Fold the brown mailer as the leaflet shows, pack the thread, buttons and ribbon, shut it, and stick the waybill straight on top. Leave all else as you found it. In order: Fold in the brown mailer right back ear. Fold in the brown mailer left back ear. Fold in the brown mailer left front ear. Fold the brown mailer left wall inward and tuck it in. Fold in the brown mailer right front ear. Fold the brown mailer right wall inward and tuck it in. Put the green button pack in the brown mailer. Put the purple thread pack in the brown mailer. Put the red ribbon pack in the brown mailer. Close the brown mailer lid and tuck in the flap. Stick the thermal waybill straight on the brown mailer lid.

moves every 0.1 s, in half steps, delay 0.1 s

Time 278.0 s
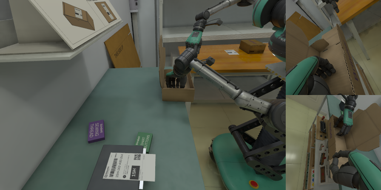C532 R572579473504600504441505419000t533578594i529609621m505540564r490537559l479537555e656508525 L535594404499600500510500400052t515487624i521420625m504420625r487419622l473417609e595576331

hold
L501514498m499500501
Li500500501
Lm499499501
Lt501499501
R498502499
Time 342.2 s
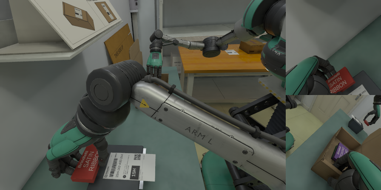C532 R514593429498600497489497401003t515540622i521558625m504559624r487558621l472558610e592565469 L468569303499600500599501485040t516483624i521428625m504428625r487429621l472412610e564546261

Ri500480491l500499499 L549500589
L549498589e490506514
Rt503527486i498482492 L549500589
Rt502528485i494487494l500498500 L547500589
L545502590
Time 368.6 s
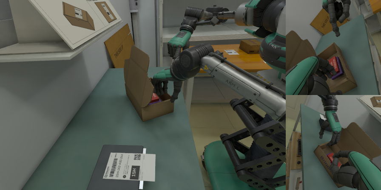C532 R536565410495600493432491427000t533578594i529610621m506540564r490538559l478537555e601529502 L517575368491599505545509411038t515480624i521427625m504427625r488426621l472424609e578548275

hold
hold
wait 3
L501500502
hold
L502500501
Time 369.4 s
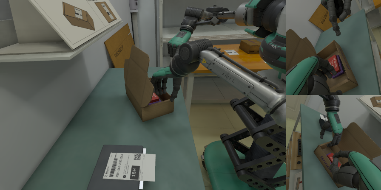C532 R536565410495600493432491427000t533578594i529610621m506540564r490538559l478537555e601529502 L517575368490599502546507411038t515480624i521427625m504427625r488426621l472424609e576548276

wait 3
Rt500493508i499499501m500499504r500500501
Rt497472524i496498501m500501523r500496511l501498504
Rt491443531i494497502m499526552r499507543l501498528
Rt487429522i494496502m499559554r498542561l498522550
Rt486439506m499557534r498570547l493562543
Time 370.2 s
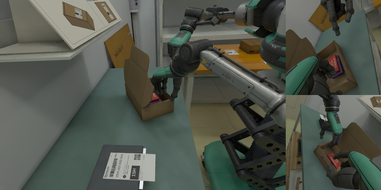C532 R536565410495600493432491427025t528539624i524608623m505550606r489536589l479533573e601529502 L517575368490599503546507411038t515480624i521427625m504427625r488426621l472424609e577548276

Rt490462496i498498501m500536508r498561518l494564519
Rm500518499l497544496
Rr500511498l500514495
Rl500506497
hold
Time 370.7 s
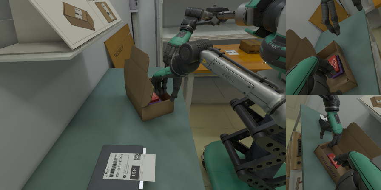C532 R536565410495600493432491427096t515488623i521606624m504606625r488607622l472602603e601529502 L517575368490599503546507411038t515480624i521427625m504427625r488426621l472424609e577548276

hold
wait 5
R499502502500496500500t500509501i500497501m500496500r500496500l500498501 L500512500
R499504504501490502500t500514501i500491501m500490500r500491500l500494503 L500528500
R496508507501484502500t500516501i500489501m500487500r500489500l500492504 L500544500
R494510507501480502500t500514501i500488500m500487501r500489500 L501554498t500497500i500503500m500503500r500503500l500503500
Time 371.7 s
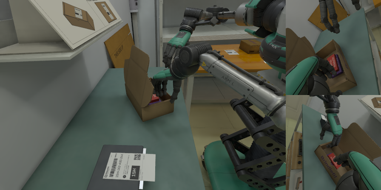C532 R536565411494600493436491424085t515499624i521598626m504599625r488600622l472600605e602529502 L517579368490599503545507411038t515480624i521427625m504427625r488426621l472424609e578549276

R493512508501478502500t500507500i500489499m500487500r500489500l500495502 L501550498t500496500m500501500
R494510507501476502500t500505500i500490500m500495500r500489500l501492503 L501540498500502500500t501486498i500507499m500503499r500506500l501506500
R493510508501476502500i500495500m500495500r500496500l501490502 L500524500t500497500i500504500m500504500r500504500
R495510509502478501500t500505500m500499500r500496500 L502510501t500498500i500504500m500504500r500505500l500505500
R495510509504478501500t501514499i500495500m500496500l500497500 L502502501t499500501i500503500m500504500r500505500l500505500
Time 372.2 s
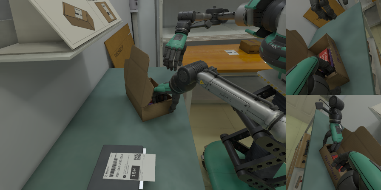C532 R534569413494600493454491412060t515510624i521584625m504585625r488586622l473587609e601531502 L517589368491600503545507411024t516471623i521433625m504431625r488432621l473430609e579552276

R494510507503478503500t500502500i500498500m500499500 L500500500i500504500m500504500r500505500l500505500
R494512507501476502500t500496500m500499500e491500495 Li500504500m500504500r500505500l500505500
R493512508501476502500i500502500 L500500500t500497500i500504500m500504500r500499500l500505500
R493510508501478502500 Lt500496500i500504500m500504500r500498500l500505500
R496510507501480502500 Li500504500m500504500l500501500
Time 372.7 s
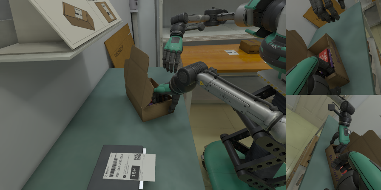C532 R532572415493600494474492404056t515512624i521583625m504583625r488584622l473586609e599532501 L517590368490600503545507411017t515469624i521439625m504437625r488437622l472438609e579552276

R496508505502482501500 Lt500496500i500504500m500504500l500499500
R496506505502488501500 Lt500496500i500505500m500504500
R497504503500494500500 Lt500496500i500505500m500504500
R502500501500498500500 Lt500501500i500502500m500502500
Lt501486495i500507497m500503498r500502499l500501500
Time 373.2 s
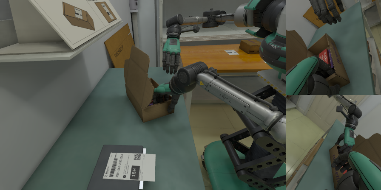C532 R531574417493600494486493401057t515511624i521583625m504583625r488584622l473586609e598533500 L517590368490600503545507411008t515466625i521444626m504442626r487435622l472438609e579552276

Lt503472488i499513494m500506497r500504499l500502500
R500500500 Lt505464481i499518491m500509495r500504499
Lt505467483r500503499l501503499
L500498500t504467483i496519491m501510495r500503499
L500496500
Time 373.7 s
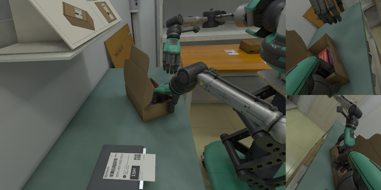C532 R531574417493600494486493401057t515511624i521583625m504583625r488584622l473586609e598533500 L517590368490600503545507411004t516463624i529446625m503443625r487440620l473439609e579552276

Lt504467483i492519491
Li495521490l500501500
hold
hold
Rt500505500i500495500m500494500r500495500l500494500 L501498498500504500500
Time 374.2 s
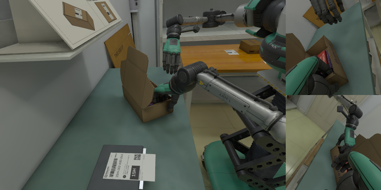C532 R531574417493600494486493401057t515511624i521583625m504583625r488584622l473586609e598533500 L517589368491600503545507411004t513462623i518444625m504443625r487441620l473440609e579552276

Rm500490500r500490500 L503498497500508500500
Rt500505500i500495500m500495500r500495500l500494500 L505498497500514500500
Rt500504500i500495500m500495500r500495500l500495500 L506498495500518500500
Rt500504500i500495500 L506498495500520500500
Rt500504500 L506498495500520500500
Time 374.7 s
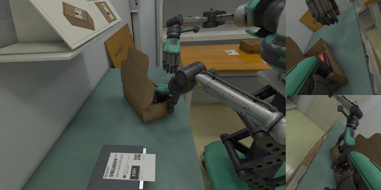C532 R531574417493600494486493401043t515517624i521576625m505574625r488576622l473577609e598533500 L518589367491600504534507406003t514462623i518443625m504443624r487442620l473440609e579552276

Rt500504500i500498500 L506498495500522500500
Rt501513498i500493499m500496499 L506498493500522500500e496492499
Rt500502500i500498500m500499500 L506498493500522500500
Rt499497500i500501500m499501500 L506498495500520500500t505469484i502524489m500507497l500501500
Rt499494501 L507498496500520500500
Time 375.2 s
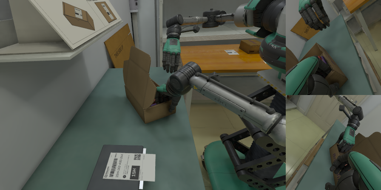C532 R531574417493600494486493401030t516525624i521570625m505571625r488574622l473576609e598533500 L519589366492600505514507401003t516461623i518442626m504445624r487442620l473440609e579551276

L506498493500522500500
Ri500501500 L506498495500522500500
L506498495500520500500
L506498495500516500500
L503498497500512500500
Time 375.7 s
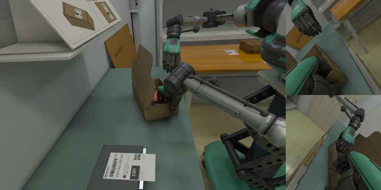C532 R531574417493600494486493401037t515521624i521573625m504573625r488574622l473576609e598533500 L521589364493600507495507400003t516462623i519442626m504445624r487442620l473441609e578551277

Lt503469484i501525488m501506497l500501500
L500500500500502500500
hold
hold
Lt502470485l500501500
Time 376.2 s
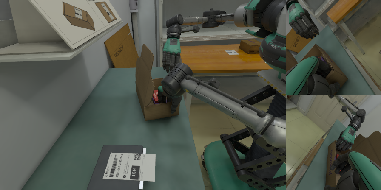C532 R531574417493600494486493401037t515521624i521573625m504573625r488574622l473576609e598533500 L521589364493600507491507401003t516462623i519442626m504445624r487442620l473442609e577551278

L502498501
R500498500
hold
hold
hold
R485502496506494502500t500501500r500496500l500497500
